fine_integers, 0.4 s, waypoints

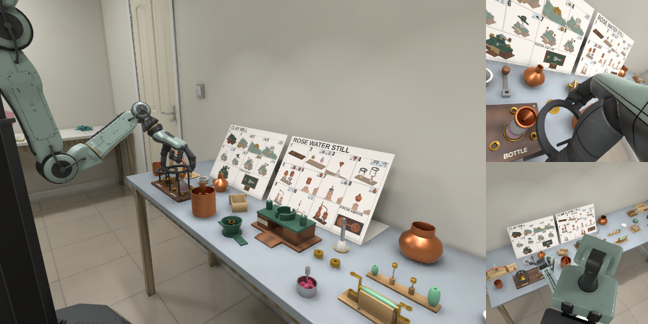R 429 316 147, 1 -1 -100, 100 4 1, 96, tips 19 0 149, 30 115 150, 8 115 150, -13 52 67. Base. Camera 806 -777 486, -9 96 -27, 100 9 -1
42920,31587,14664,21711,22524,-28,9587,1949,16,14928,3037,11537,15048,828,11488,14998,-1345,5219,6726,0,0,0

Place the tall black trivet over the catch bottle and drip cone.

42216,37619,14175,22137,22177,77,8159,2045,2738,14931,2978,10280,15182,770,9893,14871,-1344,5227,6729,-50,-1,-3
